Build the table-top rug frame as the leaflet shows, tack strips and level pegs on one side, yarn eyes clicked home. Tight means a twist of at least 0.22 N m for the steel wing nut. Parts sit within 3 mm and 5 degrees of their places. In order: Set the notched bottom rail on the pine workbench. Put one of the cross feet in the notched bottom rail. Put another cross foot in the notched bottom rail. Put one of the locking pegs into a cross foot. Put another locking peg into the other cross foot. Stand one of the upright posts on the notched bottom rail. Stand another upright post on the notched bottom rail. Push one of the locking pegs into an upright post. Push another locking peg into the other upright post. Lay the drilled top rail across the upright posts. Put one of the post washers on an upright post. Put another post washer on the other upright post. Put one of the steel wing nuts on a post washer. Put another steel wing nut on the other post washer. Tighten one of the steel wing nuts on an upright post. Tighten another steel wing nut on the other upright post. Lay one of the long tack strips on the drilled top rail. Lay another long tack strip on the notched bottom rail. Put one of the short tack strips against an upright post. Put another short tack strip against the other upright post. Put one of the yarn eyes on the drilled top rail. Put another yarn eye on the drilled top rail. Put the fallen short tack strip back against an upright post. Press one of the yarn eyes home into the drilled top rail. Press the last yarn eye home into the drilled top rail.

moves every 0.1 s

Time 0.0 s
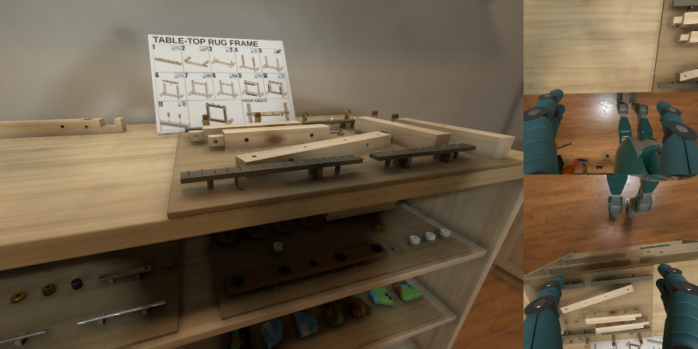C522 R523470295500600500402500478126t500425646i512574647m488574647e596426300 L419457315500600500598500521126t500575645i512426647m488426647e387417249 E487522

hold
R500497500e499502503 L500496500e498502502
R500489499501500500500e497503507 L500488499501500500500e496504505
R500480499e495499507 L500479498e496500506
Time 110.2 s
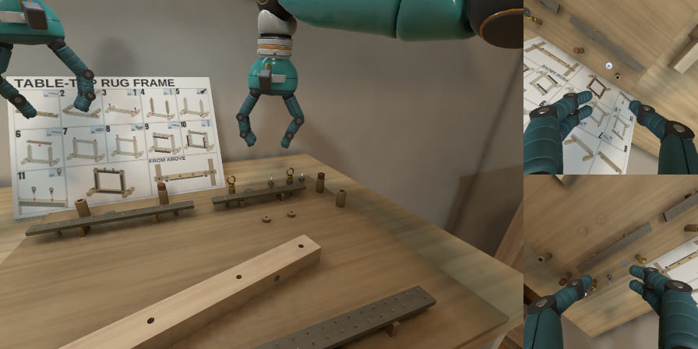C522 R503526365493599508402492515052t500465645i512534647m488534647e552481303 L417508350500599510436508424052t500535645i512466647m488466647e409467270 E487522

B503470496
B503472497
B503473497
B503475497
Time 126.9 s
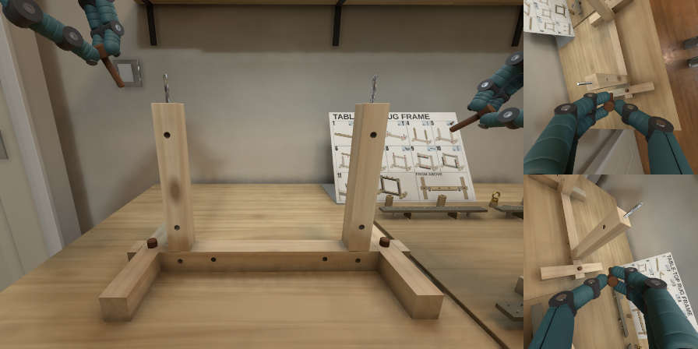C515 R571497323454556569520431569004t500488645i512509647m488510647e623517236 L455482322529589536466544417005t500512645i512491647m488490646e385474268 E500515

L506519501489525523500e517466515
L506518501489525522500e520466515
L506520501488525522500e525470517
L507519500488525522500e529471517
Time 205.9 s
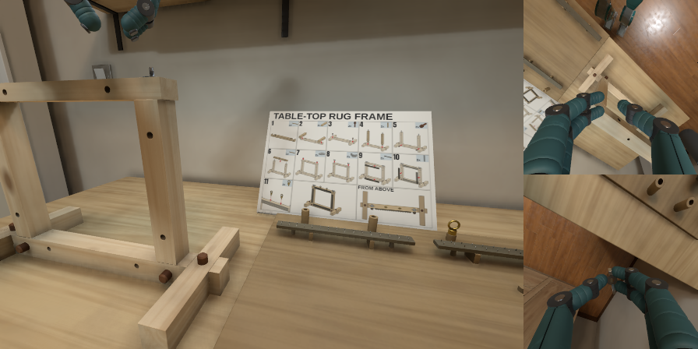C516 R679533297497600506473494596006t500487645i512509646m488511646e634461240 L464476317500600500408500460018t500518645i512483646m488483647e400438274 E500515

B476468426
B477470429
B479473435
B482476443
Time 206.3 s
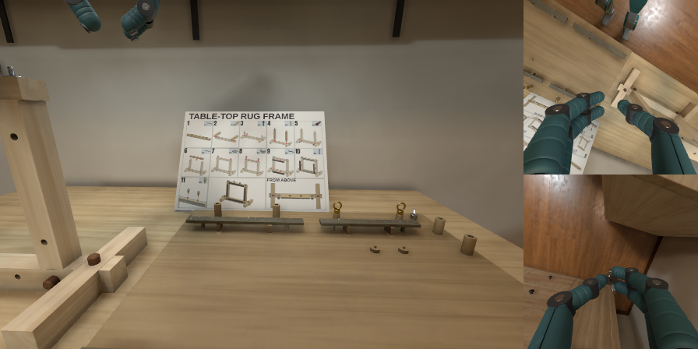C515 R679533297497600506473494596006t500487645i512509646m488511646e635461239 L464475317500600500408499460018t500518645i512483646m488483647e401438275 E500515

B486480454
R499499501 B490485466
B494491479
B498496491
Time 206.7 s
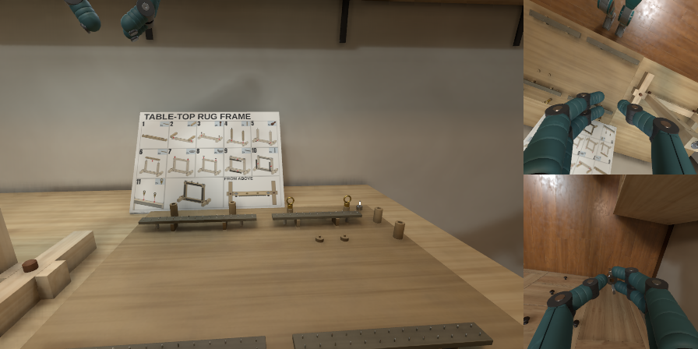C515 R679533297497600506473493596006t500487645i512509646m488511646e636461235 L464475317499600500408499460018t500518645i512483646m488483647e404438276 E500515

B502497492
B506493483
B510487469
B514481456
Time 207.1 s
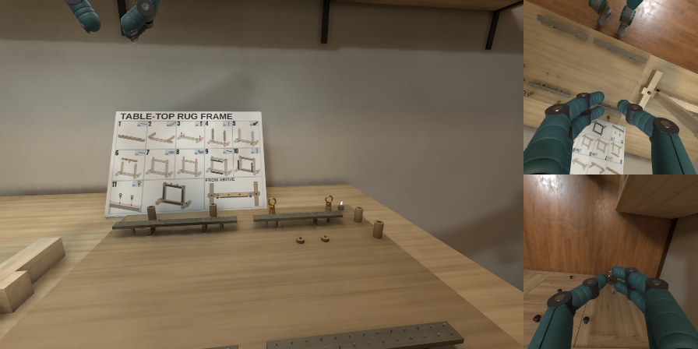C515 R679533297497600506473494596006t500487645i512509646m488511646e636461236 L464476317500600500408500460018t500518645i512483646m488483647e403438274 E500515

B518477445
B521473437
B522470431
B523469427
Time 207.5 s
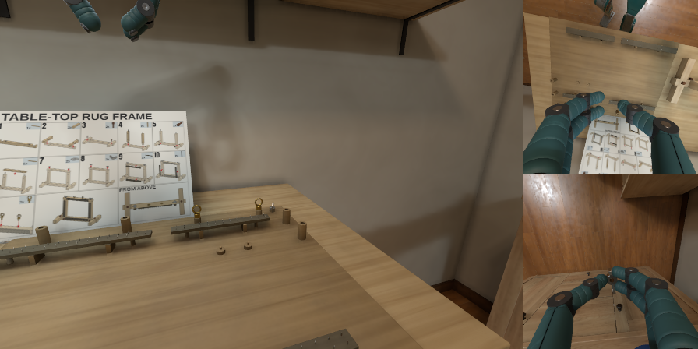C516 R679533297497600506473494596006t500487645i512509646m488511646e635461237 L464476317500600500408500460018t500518645i512483646m488483647e401438272 E500515

B523468425
B523468425
B522470428
B521472434
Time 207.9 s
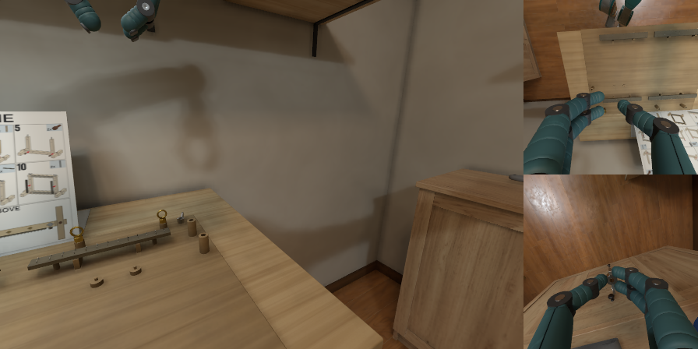C516 R679533297497600506473494596006t500487645i512509646m488511646e637461234 L464476317500600500408500460018t500518645i512483646m488483647e404438276 E500515

B519475442
B515480451
B512485462
B508490475
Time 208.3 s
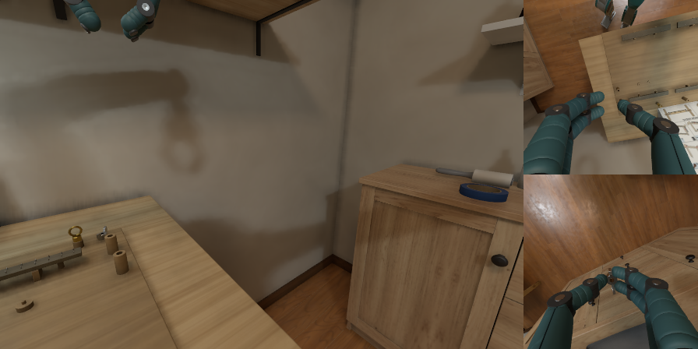C516 R679533297497600506473494596006t500487645i512509646m488511646e636461235 L464476317499600500408499460018t500518645i512483646m488483647e403438275 E500515

B504495488
hold
hold
hold
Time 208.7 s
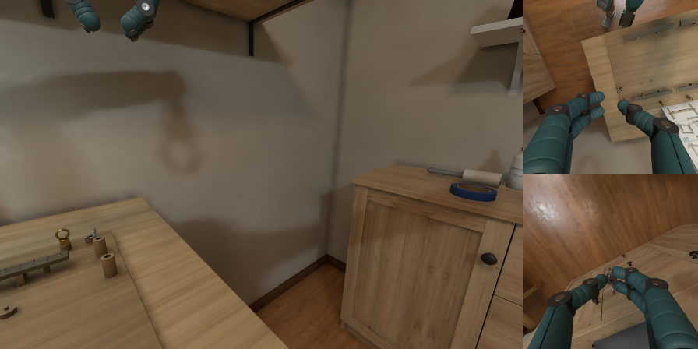C515 R679533297497600506473494596006t500487645i512509646m488511646e637461235 L464476317500600500408500460018t500518645i512483646m488483647e405438276 E500515

hold
hold
L489502509500501500500
L476505518500503499500
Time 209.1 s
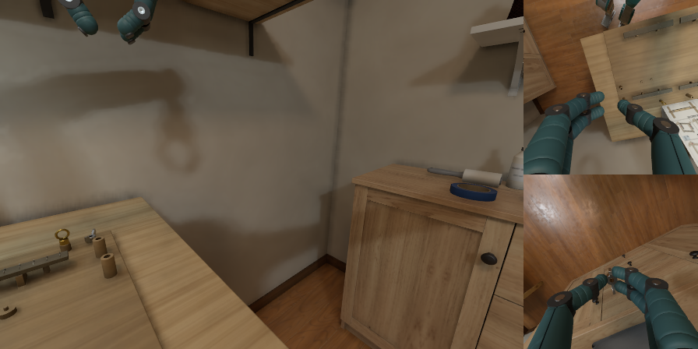C515 R679533297497600506473494596006t500487645i512509646m488511646e637461235 L460476320500600500408500461018t500518645i512483646m488483647e404438276 E500515

L466514525500504499500
L462523528500505499500
L463531529501505499500
L466536526501505499500
